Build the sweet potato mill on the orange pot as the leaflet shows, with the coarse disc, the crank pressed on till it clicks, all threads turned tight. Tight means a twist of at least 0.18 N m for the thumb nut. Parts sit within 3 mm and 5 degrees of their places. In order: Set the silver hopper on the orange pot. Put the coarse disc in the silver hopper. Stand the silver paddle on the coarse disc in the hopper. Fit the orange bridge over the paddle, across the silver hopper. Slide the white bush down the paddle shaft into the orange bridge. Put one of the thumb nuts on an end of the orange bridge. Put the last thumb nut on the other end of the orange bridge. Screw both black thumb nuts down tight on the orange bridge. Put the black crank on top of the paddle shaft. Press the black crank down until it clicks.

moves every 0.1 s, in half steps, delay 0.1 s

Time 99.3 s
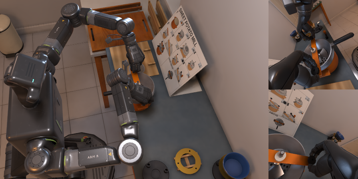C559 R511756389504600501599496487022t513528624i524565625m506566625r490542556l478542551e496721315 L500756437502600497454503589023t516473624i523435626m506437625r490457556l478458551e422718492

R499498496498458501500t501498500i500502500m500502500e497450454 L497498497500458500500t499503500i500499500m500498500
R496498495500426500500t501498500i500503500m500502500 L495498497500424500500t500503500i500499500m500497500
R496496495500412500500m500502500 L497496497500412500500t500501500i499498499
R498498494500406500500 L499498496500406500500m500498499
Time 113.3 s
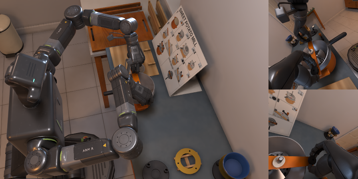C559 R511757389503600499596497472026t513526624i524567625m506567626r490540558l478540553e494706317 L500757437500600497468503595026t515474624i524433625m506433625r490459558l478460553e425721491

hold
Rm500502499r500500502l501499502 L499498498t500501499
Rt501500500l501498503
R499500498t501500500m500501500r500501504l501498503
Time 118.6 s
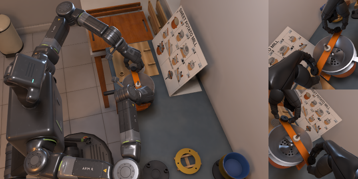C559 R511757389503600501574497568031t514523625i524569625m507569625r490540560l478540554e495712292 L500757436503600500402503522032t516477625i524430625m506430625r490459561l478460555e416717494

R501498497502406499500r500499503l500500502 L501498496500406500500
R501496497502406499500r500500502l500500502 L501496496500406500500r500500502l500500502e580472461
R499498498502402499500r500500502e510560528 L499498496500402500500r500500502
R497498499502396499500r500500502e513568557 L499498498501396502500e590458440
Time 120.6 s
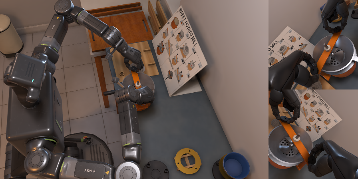C559 R511757389502600502579497561021t514528624i524565625m506565625r490540559l479540553e496718295 L500757437503600499404503529022t516471624i524435625m507434625r491460558l479460553e414713494

R499498498500592500500t503514496r499501499l500501499e498474589 L501496497500592500500e539536496
R499498498500588500500t502508498i499497499m500497499r500501499e493460585 L501496497500588500500t499493498i499503499m500503499r500499500l500500499
R499498498498576501500t500501500i500499500m500499500r500499500l500499500e487446574 L501496496499576498500t500499500i500500499m500501500r501501500l500501501
R499496498498558501500t500499500i500501500m500501500r500499501l500499501e484450558 L499496496499556498500t500501500i500499500m500499500
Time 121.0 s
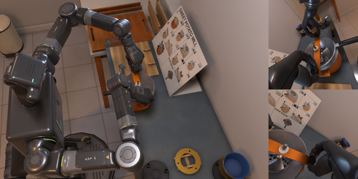C559 R511757389504600501600496498022t514528624i524565625m506565625r490541557l478541551e496713310 L500757437502600497445503583022t516472624i524435625m507434625r490459557l478459551e420719493

R499496496498530501500t500499500i500502500m500502500 L499496496500530500500t500501500i500498500m500498500
Rt501499500i500503500m500503500 Lt499501499i500498500m500497500
Rt501498500i500503500m500503500 Lt500501499i500498500m500497500
R497498499500500500500t501498500 L497498497i500499500m500499500
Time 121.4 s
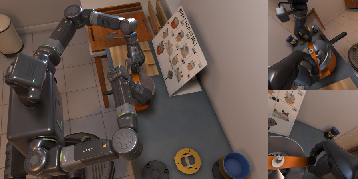C559 R512757389504600499596496472026t514526625i524567625m506567625r490540558l478540552e494706317 L500757437501600496468504594027t516474624i524433625m507433625r491460557l478460552e425720491

R497498499500498500500i501500500 L497498499500498500500
R497498499500480500500t500499500i500500501m500501500r500500502l501500502 L497498499502480499500
R497498499500456500500r500500504l501499504 L497498499503456501500
R497498497500430500500i499501500r500499504l500499503 L497498497503430501500t499501500i500499500m500499500r500501502l500500502
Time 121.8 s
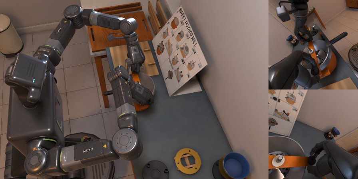C559 R512757389504600499597496477030t514524625i524569625m506569625r490540558l478540553e494706316 L500757437502600497464504593028t516475624i524432625m507431625r491460557l478460552e424720492

R499498496500414500500t501500500r500500502e505510420 L497496497500414500500r499499505l501501505
R499498496500406500500r500500502l500500502 L496498495499406498500t499501501i500498501r499500505
R499498496500404500500r500500502 L499496496499404498500r500501504l500500503
R499498496501404502500r500500502e497528421 L499498496500404500500r500501503l500500502
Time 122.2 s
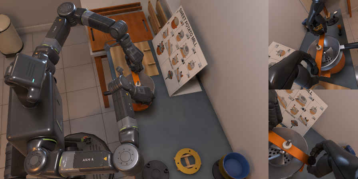C559 R511757389503600500595497530031t515524625i523569625m506570625r490540562l478539556e495708302 L500757437502600499421503561030t515476624i524431625m507431625r490460561l479460556e416718494

R501498497503404501500r500500502l500500502e492518433 L499496498500404500500m500500501l500500502e523494492
R501498497503406501500 L499498498500404500500r500500502
R499498498502406499500 L499498498501404497500
R499496498502408499500r500501501l501500501 L501498497502406499500r500499501l500500501
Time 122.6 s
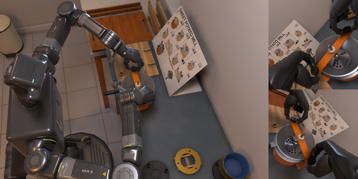C559 R511757389502600502558497581031t515524625i523570625m506570625r490540565l478539559e494713289 L500757437503600500400503501031t515476625i524430626m507430626r490461564l478460559e419716493

R501498497502408499500 L501496496502408499500r500499501
R501498497500406500500e511568532 L499498496500404500500e587468450
R499500498500396500500 L499498496500396500500e588454437
R497500499501396502500t500506500i500496500m501495500 L497498499501398502500t500494500i500506500m500505500e579434427
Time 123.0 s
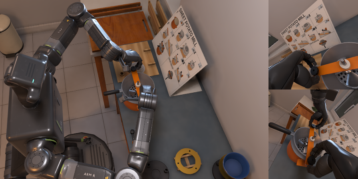C559 R512757389500600503499497600031t515524625i523570625m506570625r490540566l479539559e495723289 L500757436503600502419504442031t515476625i524430626m507430626r490460565l478460559e433712486

R497498499502410499500 L497498499503412501500t500495499i499503499m500503499e563436430
R496496499502444499500i500496500m500495500 L497494499503444501500t500498500i500503500m500502500e532440451
R495496497499498498500t500504499i501500500m500499499 L497496499501496502500t501497499i500502499m500502499e497462486
R497498499499546498500t500509497i500498499m500497498r500500498l500500499 L496496499500544500500t501492498i500505499m500505499r500500499l501500499e465486522
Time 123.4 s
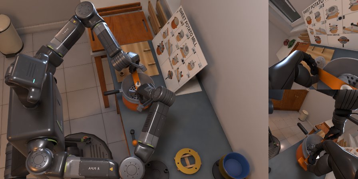C559 R512757389497600503444496583025t516527625i523566625m507566626r490540566l479539560e497728302 L500757436502600504464504407026t515473625i524433625m507433625r490460566l478460559e445700474

R497498497499582498500t500515496i499496499m500495498r500500497l500500497 L496498499500580500500t501486496i499507498m499507497r500500497l501500497
R497496499500598500500t501515496i499494499m499493498 L496498499500598500500t500485496i499508498m499507497
R496496499502600499500r500500497l501500497 L497498499500602500500r500500497
R498496501502598499500t503514496i499493498m500492497r500500497 L498498501500600500500r500500497l500500498
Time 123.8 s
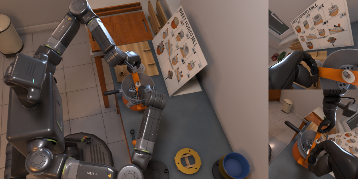C559 R512757388499600503486497599022t514529624i524566625m506566625r490540563l479539557e496725291 L500757436502600503428504431022t516471624i524435625m506435625r490460563l479460557e435701482

R498496501500596500500l500500498e496472489 L498496501498596501500l500500498
R498498501501596502500r500500497l500500498 L498496501498596501500t499487496r500500497l500499498
R498496501500598500500 L500498500498598501500r500500497l501499498
R497496499502598499500m499494498r500500497l500501498 L500496500499598498500
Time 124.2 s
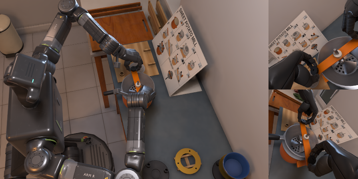C559 R511757389501600502549497587021t514529624i524565625m507565625r491540560l479540555e495720288 L500757436502600501401503490021t516471624i524435625m506435625r491460560l479460555e420708491

R498496501500594500500 L499496498499594498500m501506498r499499498l500499498
R500496500500592500500 L499496498499592498500
R500496500498592501500t504515496r499501499l500501498e502472588 L499496498498592501500
R499496498500594500500 L499496498500592500500t499486496r500499499l500500498
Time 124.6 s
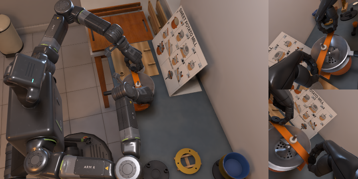C559 R511757389503600502591497541021t514529624i524565625m506565625r491540558l479540553e496715299 L500757437502600499415502552022t516472624i524436625m506435625r490459557l479459552e415714494

R497496499498588501500t502508498i500497499m500497499l500500499e493472587 L499496498499586498500t499493498i499503499m500503499l500500499e547542489
R497496499498576501500t499500500i500499500m501500500r501499501l500499501e487460576 L499496498499576498500t500501500i500501500m499500500r500500501l500500501
R499496498497542499500t500499500i500501500m500501500e484448546 L499498498498542501500i500499500m500499500r500501501l500500501
R499496496498494501500t501498500i500502500m500501500 L499496496500494500500t500501500i500498500m500498500
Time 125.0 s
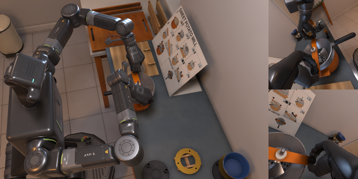C559 R511757389503600500599497490022t514528624i524565625m506565625r490541557l478541551e495709314 L500757437502600497451503587022t516472624i524436625m507435625r490459557l478459551e422720492

R498500494498448501500t501498500i500503500m499502500e501490453 L496498495502448499500t500502500i500498500m500497500
R496498495500420500500t501498500i500503500m500503500 L496496495502420499500t500502500i500498500m500497500
R498498494500408500500t500498500i500501500 L497498497502406499500
R499498496501404502500r500500501l501500501 L497498497500402500500i500498500r500500502l500500501
